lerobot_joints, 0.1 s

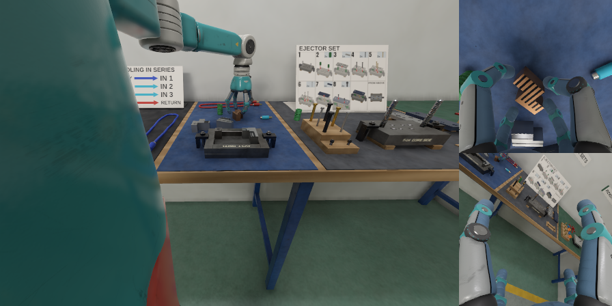R joints 19 43 36 131 -79 90 -98, 369 -310 329, 53 78 -33, 82 -58 -5, 126, tips 0 -73 123, 72 0 123, 0 72 123, -72 0 123. L joints 52 66 -48 49 -98 84 -19, 504 599 36, 0 0 -100, 99 -17 0, 54, tips 0 23 123, 43 0 123, 0 -45 123, -24 0 123. Torso joints 464. Base. Head 58 32. Camera 124 76 229, 45 72 -53, 85 -53 0
{"right_j1.pos": 18.8, "right_j2.pos": 43.2, "right_j3.pos": 36.5, "right_j4.pos": 130.6, "right_j5.pos": -78.8, "right_j6.pos": 89.6, "right_j7.pos": -98.0, "right_grip.pos": 100, "right_thumb_x.pos": 0.0, "right_thumb_y.pos": -72.6, "right_thumb_z.pos": 123.2, "right_index_x.pos": 72.4, "right_index_y.pos": 0.0, "right_index_z.pos": 123.3, "right_middle_x.pos": 0.0, "right_middle_y.pos": 72.4, "right_middle_z.pos": 123.3, "right_ring_x.pos": -72.4, "right_ring_y.pos": 0.0, "right_ring_z.pos": 123.3, "left_j1.pos": 51.8, "left_j2.pos": 65.8, "left_j3.pos": -47.5, "left_j4.pos": 49.1, "left_j5.pos": -98.5, "left_j6.pos": 84.3, "left_j7.pos": -18.8, "left_grip.pos": 43, "left_thumb_x.pos": 0.0, "left_thumb_y.pos": 22.6, "left_thumb_z.pos": 123.1, "left_index_x.pos": 43.2, "left_index_y.pos": 0.0, "left_index_z.pos": 123.0, "left_middle_x.pos": 0.0, "left_middle_y.pos": -44.9, "left_middle_z.pos": 123.3, "left_ring_x.pos": -23.9, "left_ring_y.pos": 0.0, "left_ring_z.pos": 123.2, "t1.pos": 463.9, "forward.pos": 0.0, "left.pos": 0.0, "turn_left.pos": 0.0, "pan.pos": 57.9, "tilt.pos": 32.0}

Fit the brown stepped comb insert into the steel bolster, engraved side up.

{"right_j1.pos": 18.8, "right_j2.pos": 43.2, "right_j3.pos": 36.5, "right_j4.pos": 130.6, "right_j5.pos": -78.8, "right_j6.pos": 89.6, "right_j7.pos": -98.0, "right_grip.pos": 100, "right_thumb_x.pos": 0.0, "right_thumb_y.pos": -72.5, "right_thumb_z.pos": 123.2, "right_index_x.pos": 72.3, "right_index_y.pos": 0.0, "right_index_z.pos": 123.3, "right_middle_x.pos": 0.0, "right_middle_y.pos": 72.3, "right_middle_z.pos": 123.3, "right_ring_x.pos": -72.3, "right_ring_y.pos": 0.0, "right_ring_z.pos": 123.3, "left_j1.pos": 51.2, "left_j2.pos": 65.6, "left_j3.pos": -47.6, "left_j4.pos": 49.2, "left_j5.pos": -98.5, "left_j6.pos": 83.6, "left_j7.pos": -18.7, "left_grip.pos": 36, "left_thumb_x.pos": 0.0, "left_thumb_y.pos": 17.6, "left_thumb_z.pos": 123.1, "left_index_x.pos": 38.2, "left_index_y.pos": 0.0, "left_index_z.pos": 123.0, "left_middle_x.pos": 0.0, "left_middle_y.pos": -40.0, "left_middle_z.pos": 123.3, "left_ring_x.pos": -18.9, "left_ring_y.pos": 0.0, "left_ring_z.pos": 123.2, "t1.pos": 464.0, "forward.pos": -0.2, "left.pos": 0.0, "turn_left.pos": 0.0, "pan.pos": 57.8, "tilt.pos": 32.0}
